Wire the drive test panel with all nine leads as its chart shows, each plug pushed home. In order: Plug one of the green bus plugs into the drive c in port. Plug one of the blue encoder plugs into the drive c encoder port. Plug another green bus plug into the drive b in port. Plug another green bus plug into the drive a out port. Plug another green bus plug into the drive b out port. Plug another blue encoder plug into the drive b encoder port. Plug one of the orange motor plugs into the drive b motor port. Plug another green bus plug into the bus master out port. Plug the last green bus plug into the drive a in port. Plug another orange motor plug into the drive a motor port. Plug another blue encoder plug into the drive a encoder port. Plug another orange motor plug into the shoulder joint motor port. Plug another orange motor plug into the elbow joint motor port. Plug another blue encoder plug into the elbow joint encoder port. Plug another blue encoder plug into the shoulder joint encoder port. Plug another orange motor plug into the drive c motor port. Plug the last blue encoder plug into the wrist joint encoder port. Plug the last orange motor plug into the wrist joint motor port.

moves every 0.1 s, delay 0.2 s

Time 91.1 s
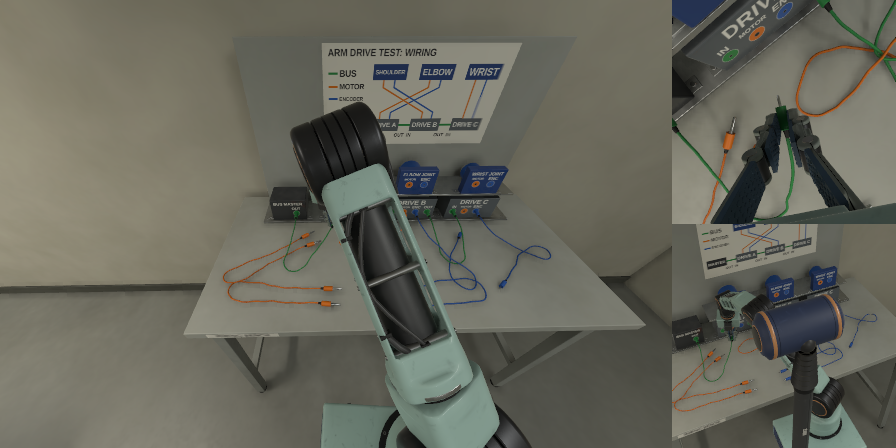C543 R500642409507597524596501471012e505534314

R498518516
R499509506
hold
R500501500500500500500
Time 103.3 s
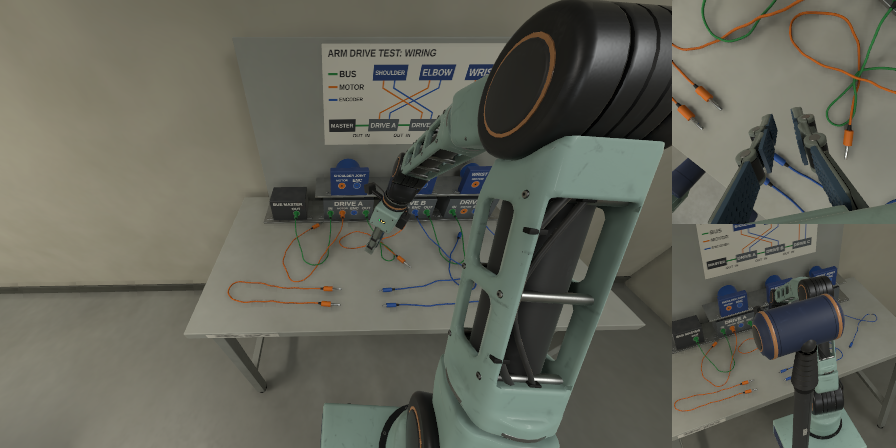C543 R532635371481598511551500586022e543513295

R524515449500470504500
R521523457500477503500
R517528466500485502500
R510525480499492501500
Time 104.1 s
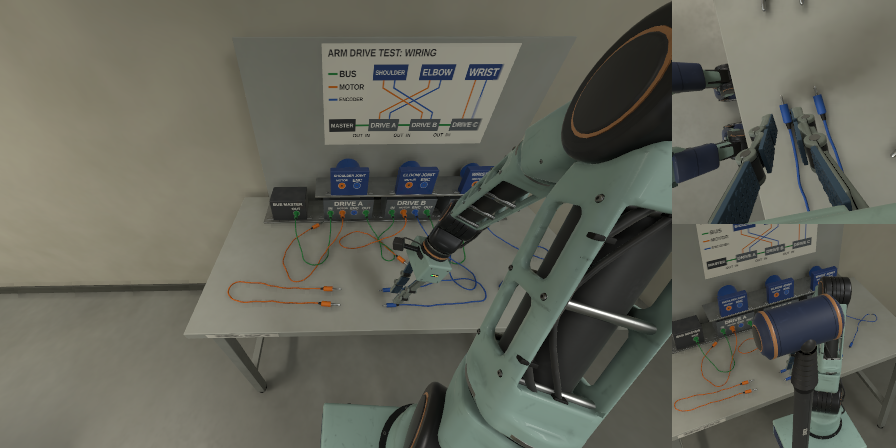C543 R547650340471596498496500600022e557513289

R500500500
R500502500
R500514500501500500500
R499525500501499500500
R499523500
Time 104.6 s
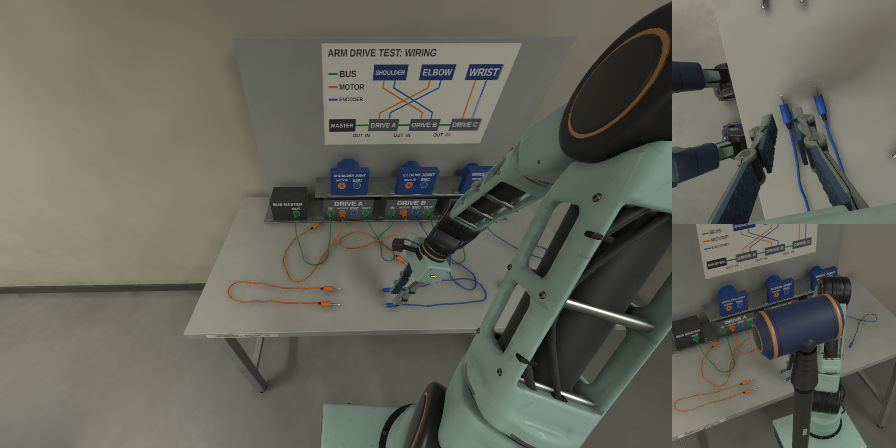C543 R547651341472596498496501600022e557513290

R500515500
R500509500
R500507500500500500478
R500505500
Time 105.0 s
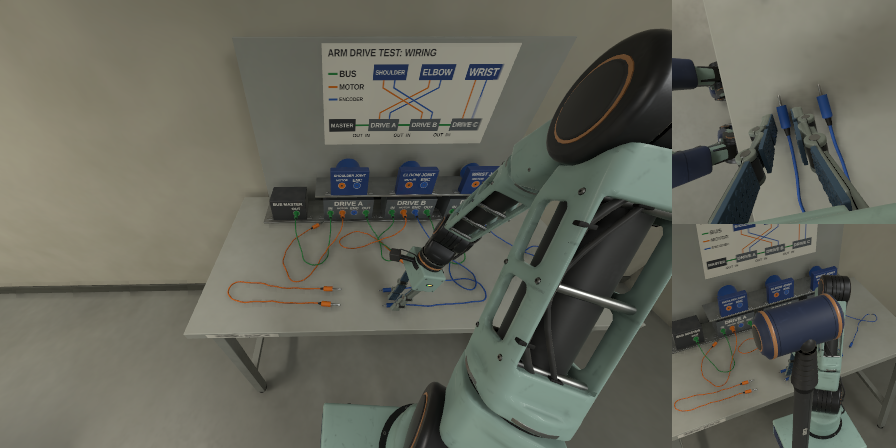C543 R547660340471596499495500600022e561517296

R500504500
hold
hold
R499494500
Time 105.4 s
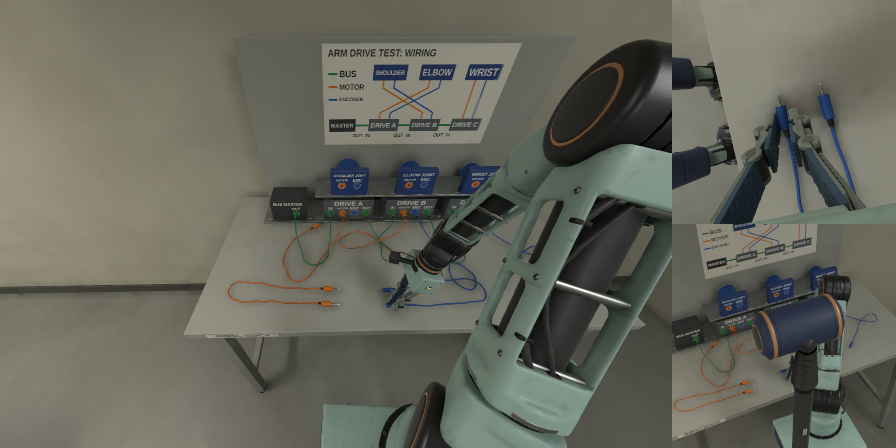C543 R547662341471596499495500600013e563519298

R496484501
R485471505
R473463511500501500500
R463463518499507499500
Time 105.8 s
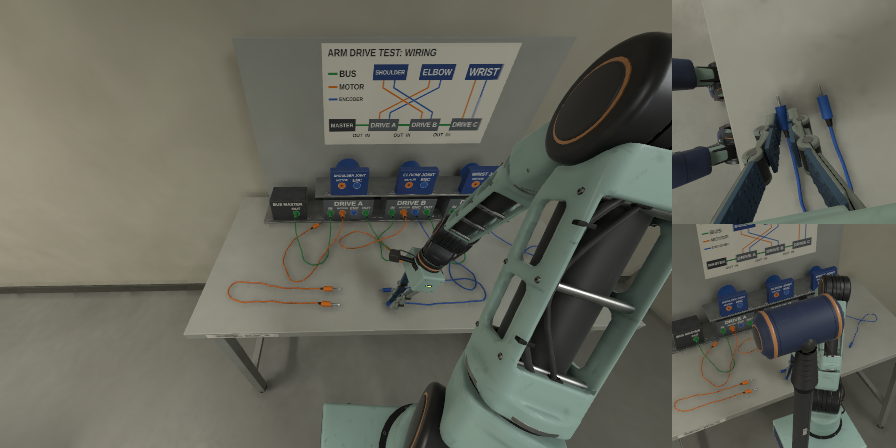C543 R546659341471596499495500600012e561517296

R457468526499515498500
R456475535499523497500
R460481542499528497500
R467487549499534497500
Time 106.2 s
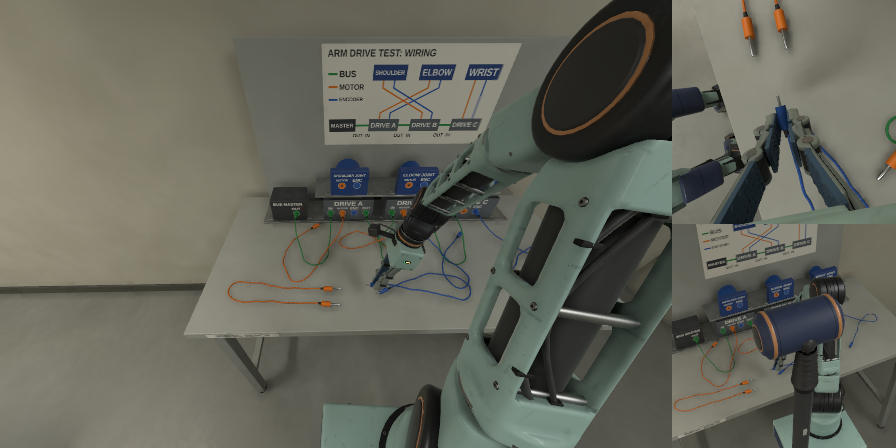C543 R531643348474597501506501600012e548511289

R474492555500538497500
R482497559501540498500
R491502562503541499500
R500507563504541500500
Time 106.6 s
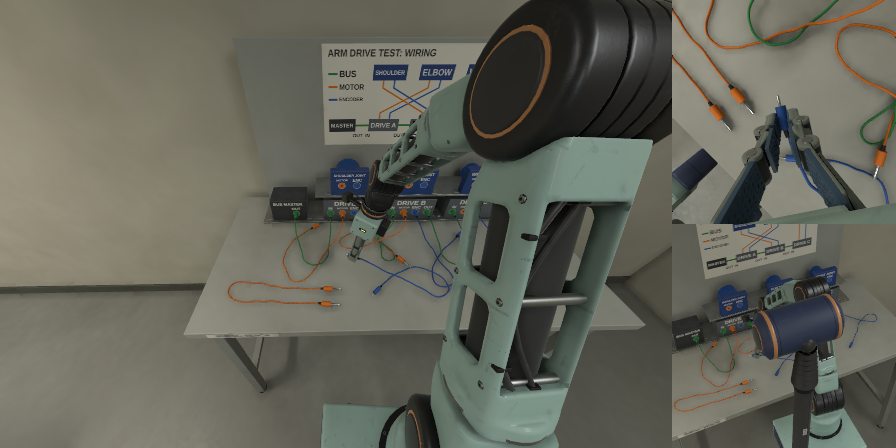C543 R516637369482598509553501585012e539513295

R507511562505539500500
R512515560505535501500
R515519558506532502500
R517523553506524502500
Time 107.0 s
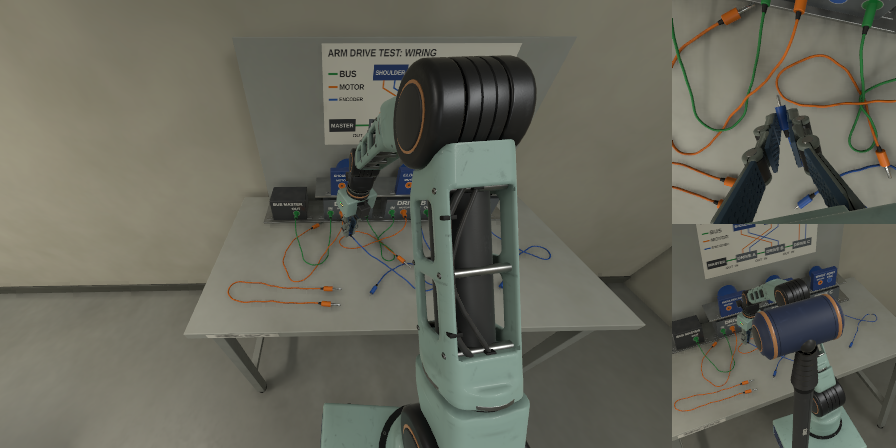C543 R515639396493598520592499540012e528522309

R516524546505516501500
R512521532503509501500
R507516518
R504508508
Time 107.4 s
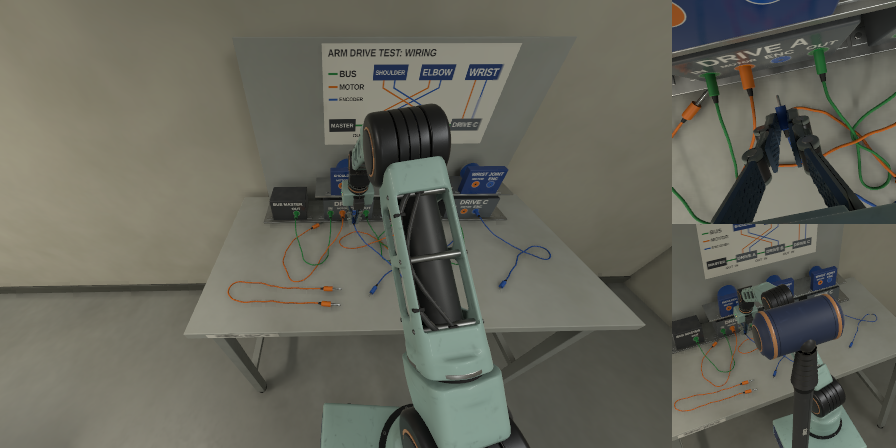C543 R520648419499596527600499505012e523537324

hold
hold
hold
hold
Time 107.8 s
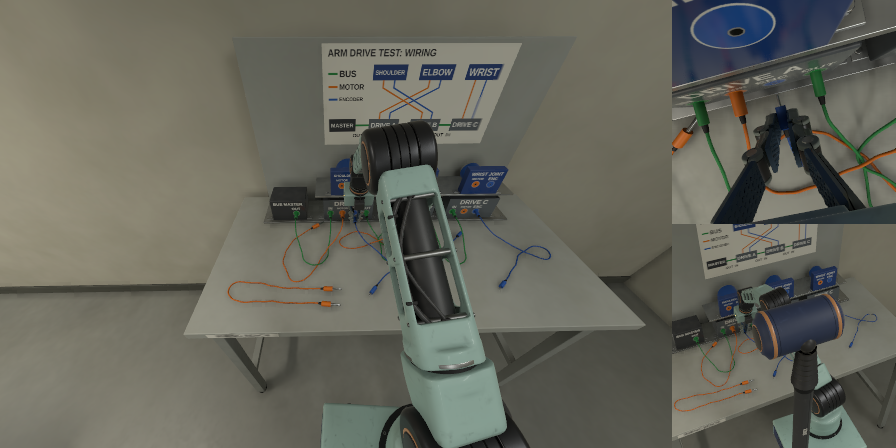C543 R522653424500596529600500502012e524542328

R500500504499501500500
R500499508499502500500
R500499510
R500499509
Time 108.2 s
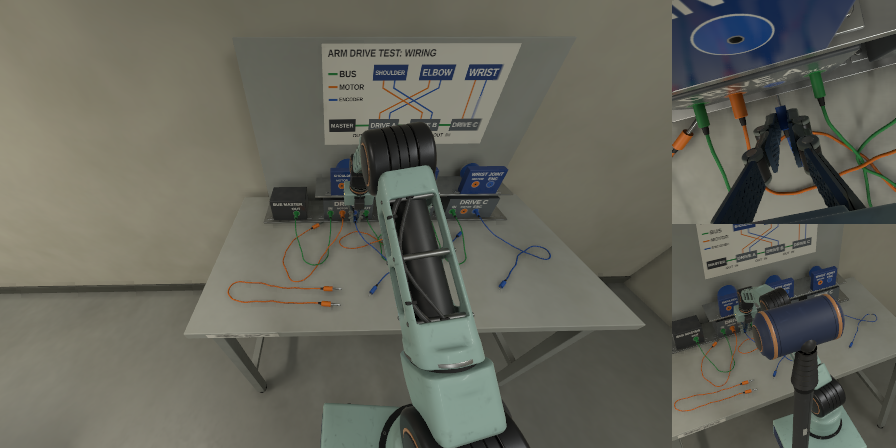C543 R522652425500596528600500501012e524542328

R500500508
R500501506
hold
hold
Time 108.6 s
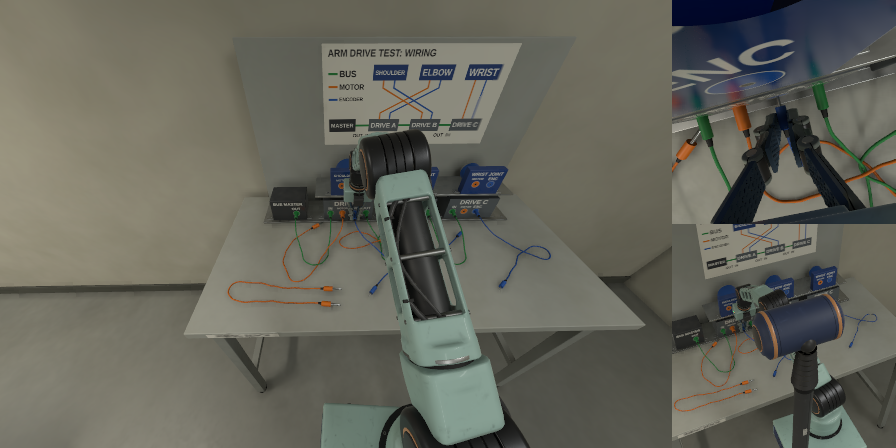C543 R522652429500596528600500500012e524546331

hold
R500500506
R500500508
R500500509
R500500508
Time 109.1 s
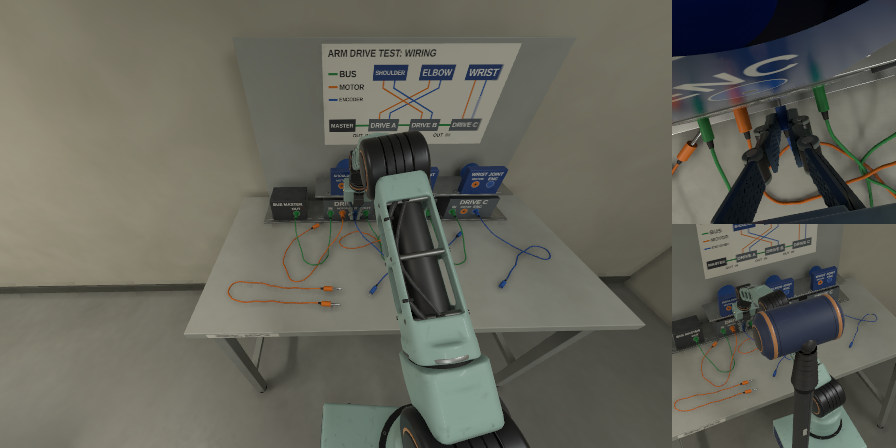C543 R522652429500596527600500500012e524547331

R500500510
R500500511
R500500511
R500500509
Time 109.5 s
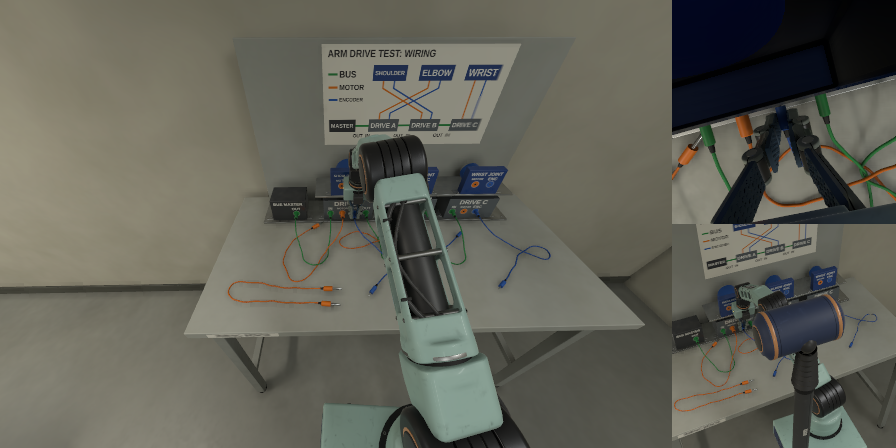C543 R522652431500597526600500500012e524549333

hold
hold
R500500505
R500500501
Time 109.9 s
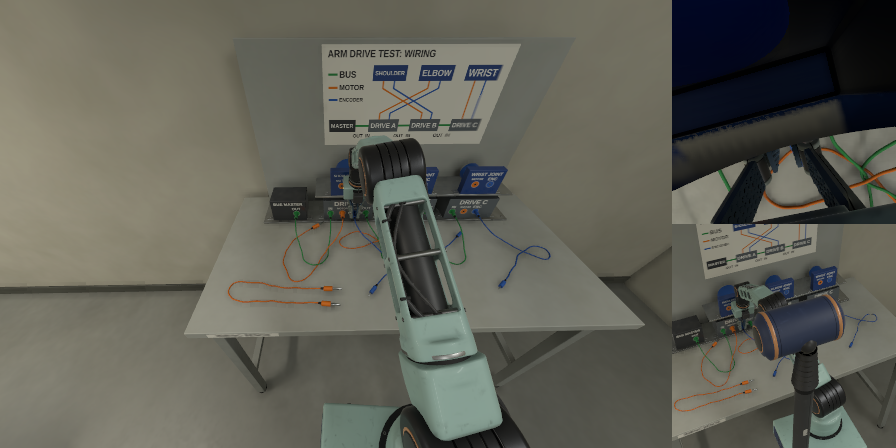C543 R522652432500597526600500500012e524550334

R500500500
hold
hold
R500500501500500500510
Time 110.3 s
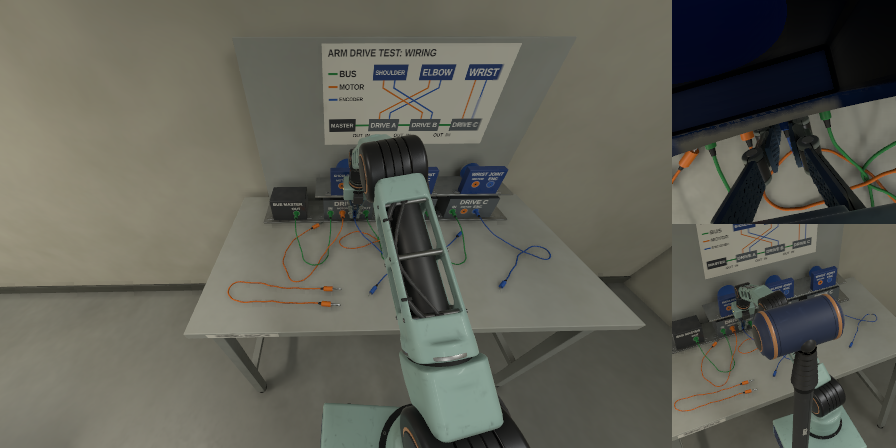C543 R522652431500596528600500500012e524548332

hold
hold
hold
R501499499500500500503
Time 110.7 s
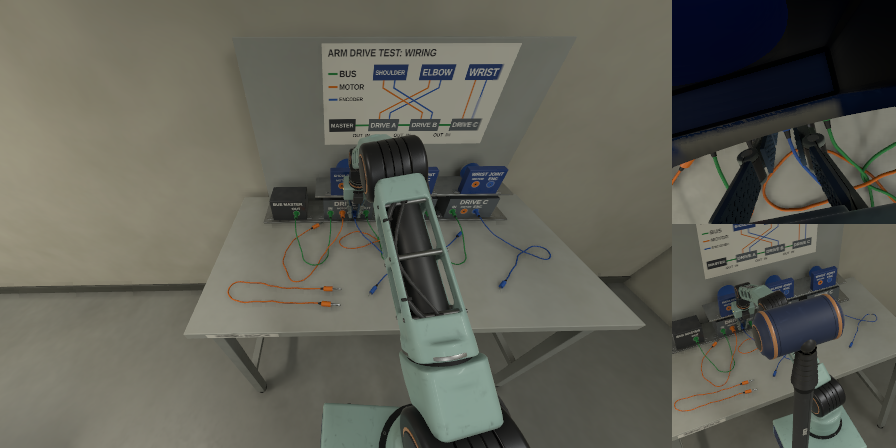C543 R522652431500596528600500500022e524549332

R501494494
R503488486499502501500
R508481475498511502500e495476483
R514478467495522504500
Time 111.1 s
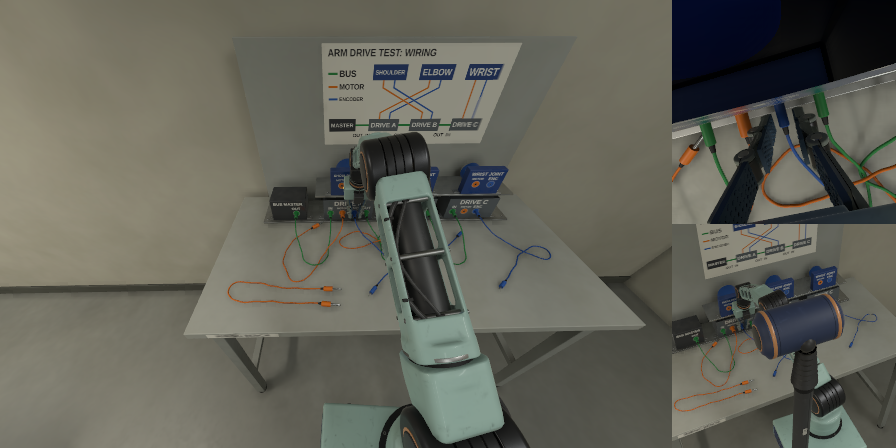C543 R522650429500596528600500500025e524547331

R517480466493533505500
R520485469492541505500
R520490473492543504500
R520492475492544502500
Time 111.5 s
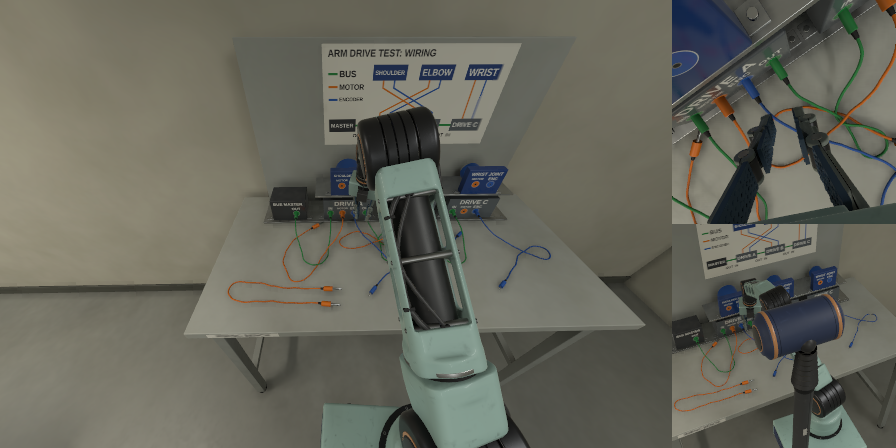C543 R529642416503598520592505462025e522537323

R520496477493545501500
R520498479494545499500
R520499479494545498500
R520500481495544496500
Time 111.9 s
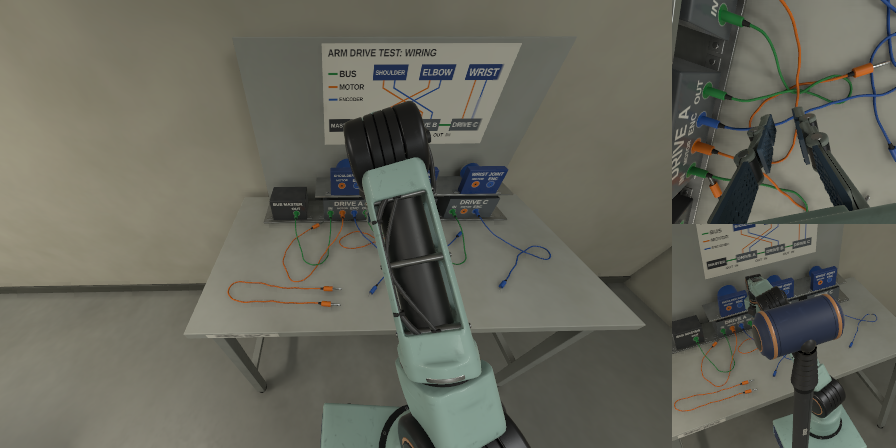C543 R537639405508599506548501412025e518535321

R521501481496544494500
R521503480496543493500
R522506479497543492500
R523509480498543490500
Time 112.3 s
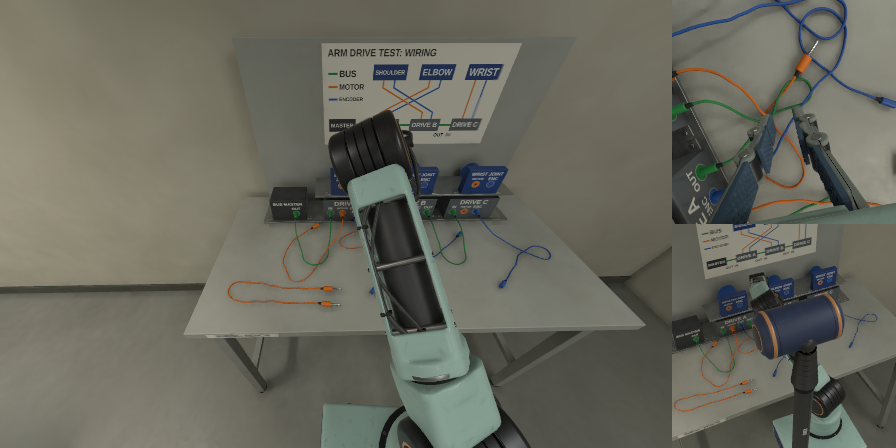C543 R546639397514599492483494402025e514539323

R523515480498540489500
R522520481498534490500
R515521487499520493500
R508517494500507497500
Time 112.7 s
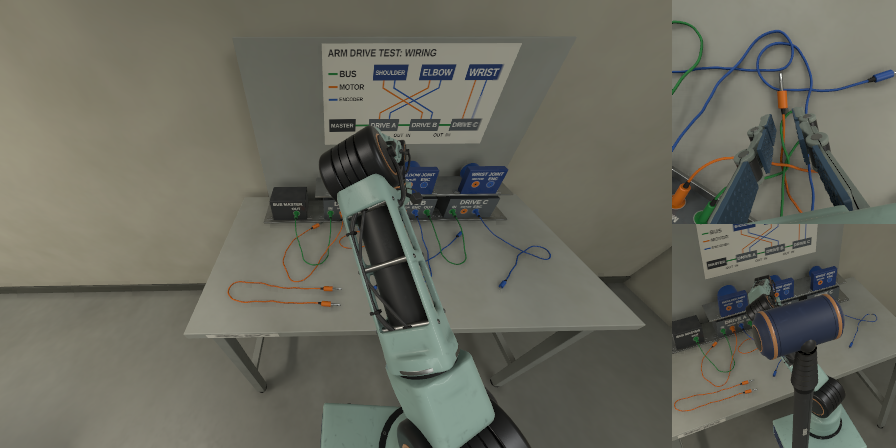C543 R556644388518596478428497430025e511545327

R502509498
R501504499
hold
hold
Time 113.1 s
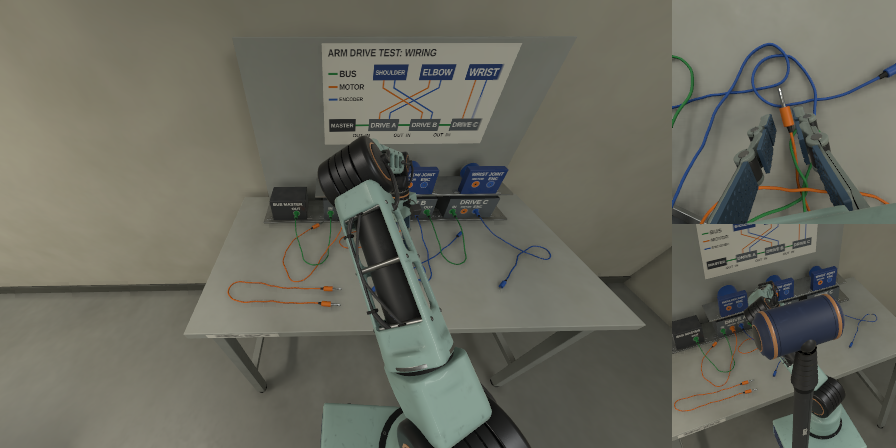C543 R559650385519595475420500440025e510550329

R499512500500499500500e496508503
R499523501500498500500
R499524501
R500517500
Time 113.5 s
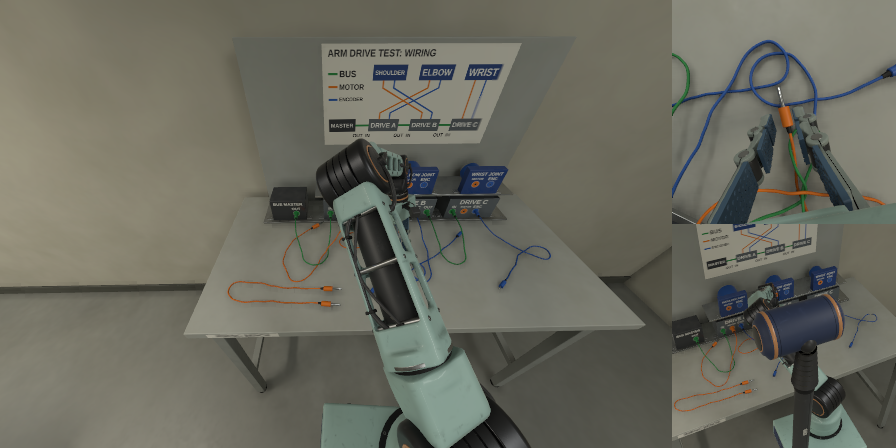C543 R559654385519595475421500439025e510551330

R500511499
R500508500500500500475
R500505500
R500502500
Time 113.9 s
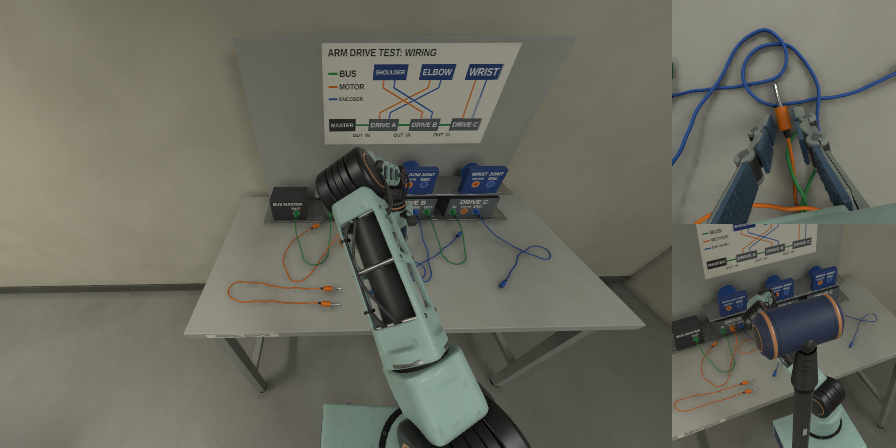C543 R559661385520595475421500438025e509555332

hold
hold
hold
hold
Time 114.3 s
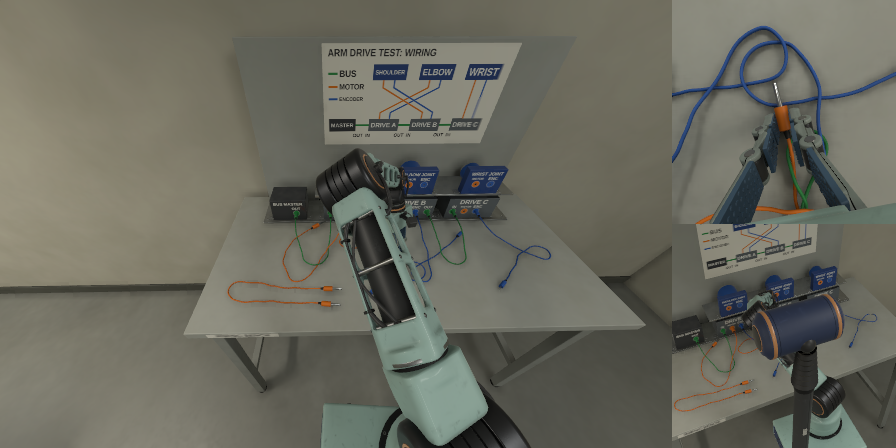C543 R559662385520595475421500438015e509556332

R500492500
R500482501
R498466501
R496453502500498501500
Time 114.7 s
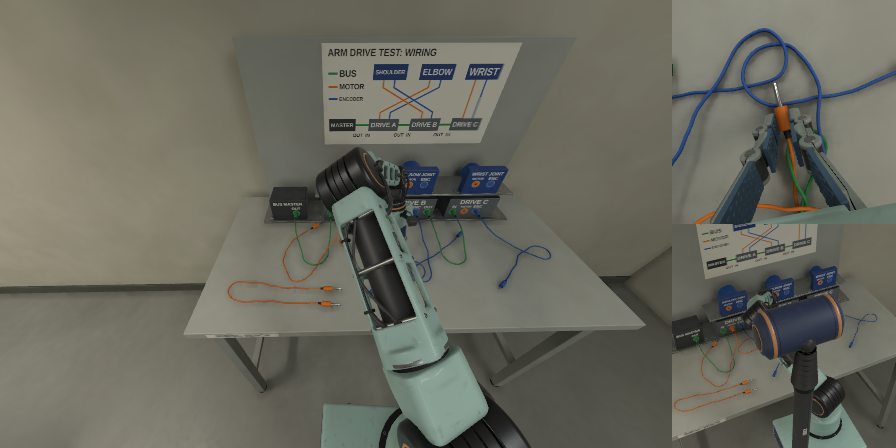C543 R559659385520595475421500438015e509555332

R491444505500489504500
R485444507500478507500
R478451510501467509500
R474461511502460510500
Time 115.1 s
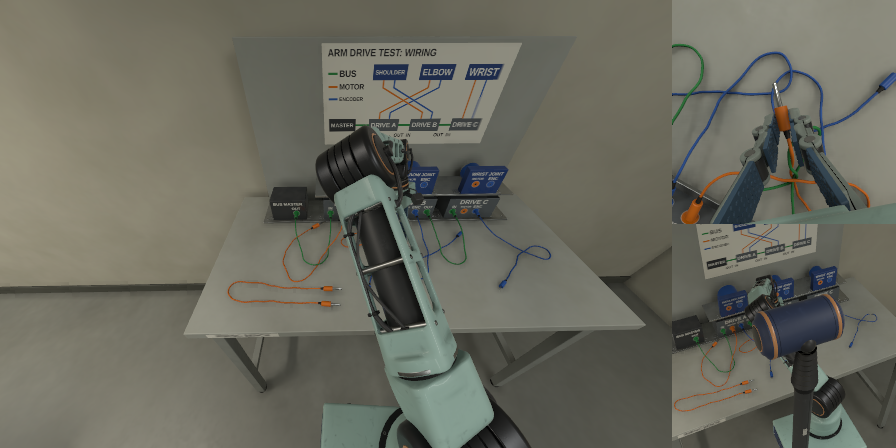C543 R556638387519596478429498429015e510545326

R472471512503457509500
R471478513503457507500
R469484514504456506500
R469488514505457505500
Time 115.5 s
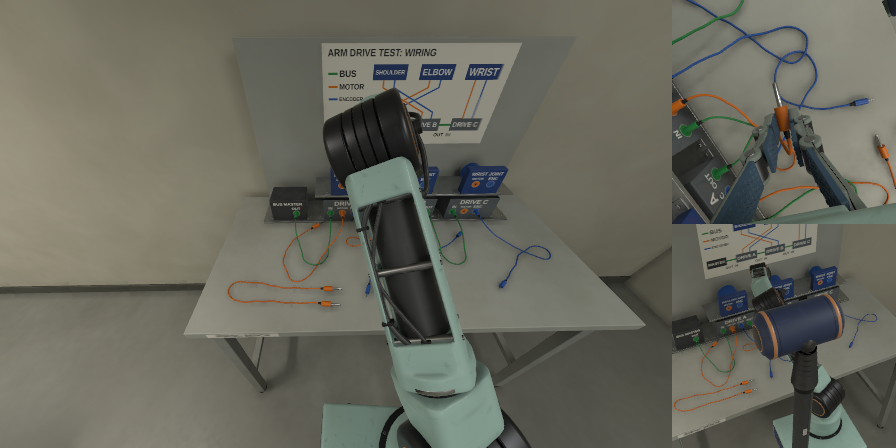C543 R544622392514599493484495401015e513531316

R470490515506456503500
R470493516506456501500e502491489
R470496517506456499500
R468497518507457498500
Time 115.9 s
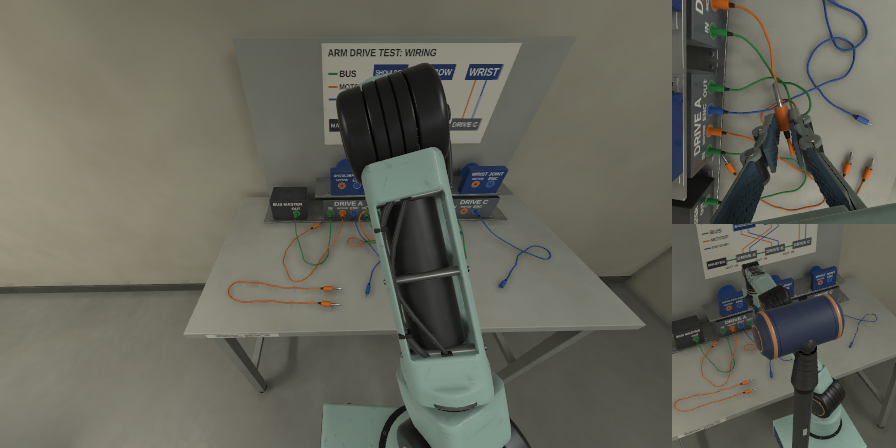C543 R531617398509599508548503412015e516524309

R470499520508457496500
R470502524509457494500
R472505529509461493500
R476507531508467493500
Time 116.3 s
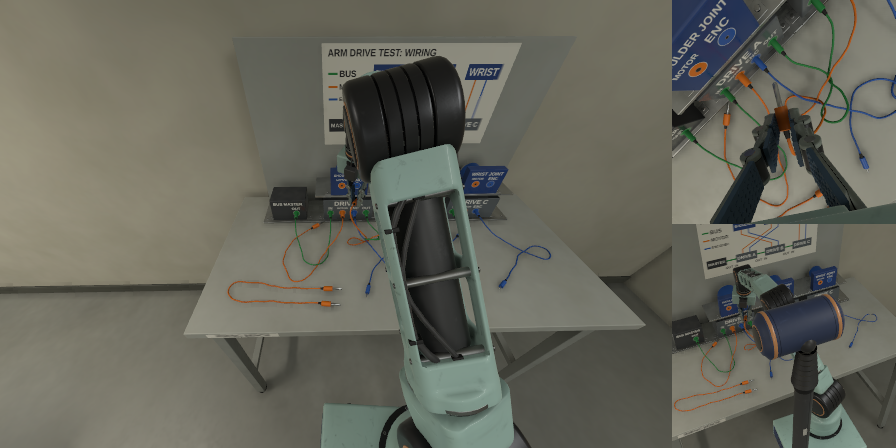C543 R518616407503597523592506462015e517522306

R486508527505480496500
R495507519
R499504510
hold
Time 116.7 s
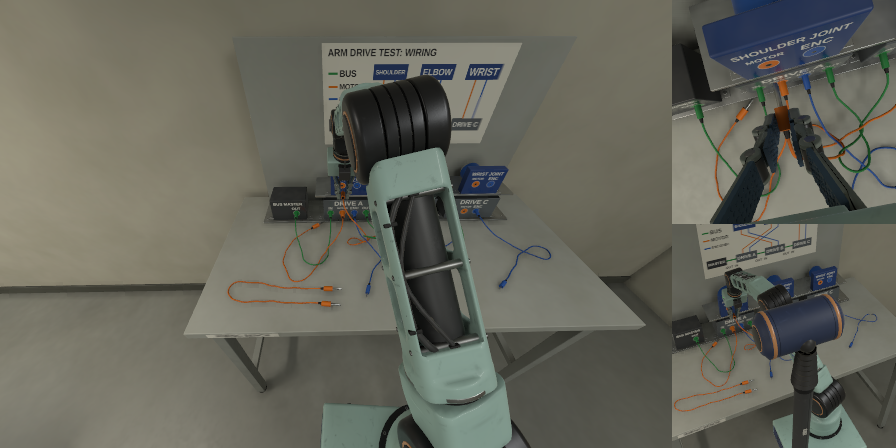C543 R509619419500595533600500501015e517526311

hold
hold
R500500500500499500500
R500500503
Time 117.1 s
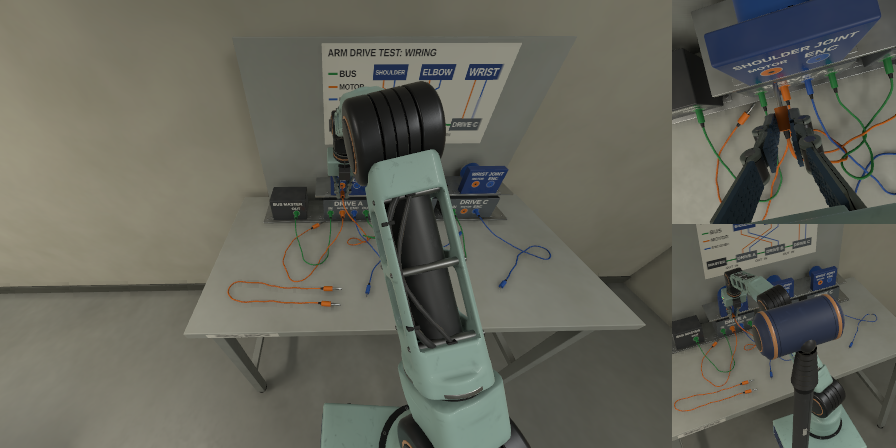C543 R509620420500594533600500501015e517528313

R500500507
R500500510
R500500511
R500500512
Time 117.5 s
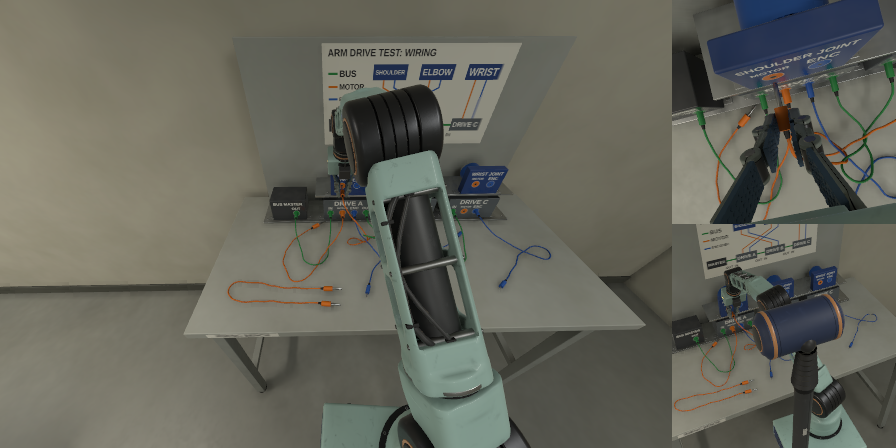C543 R509620422499594533600500502015e517529314

R499500512
R500500511
R500500510
R500500509
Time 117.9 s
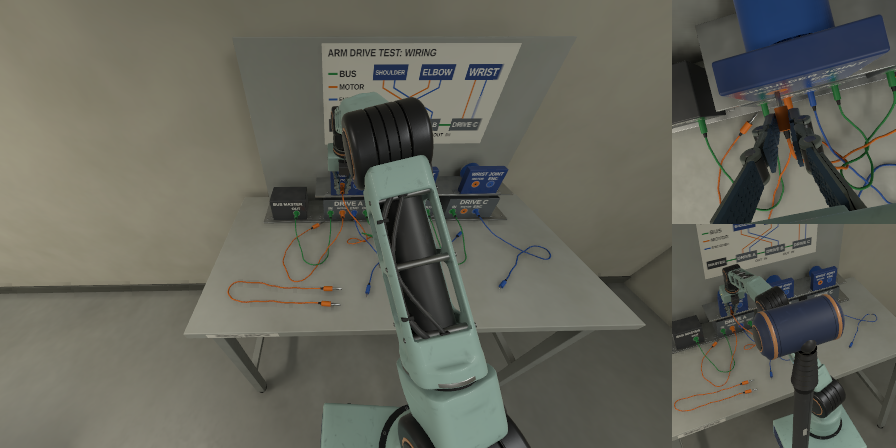C543 R509620427500595532600500502015e517533319

R500500509
R500501510
R500501512
R500501514
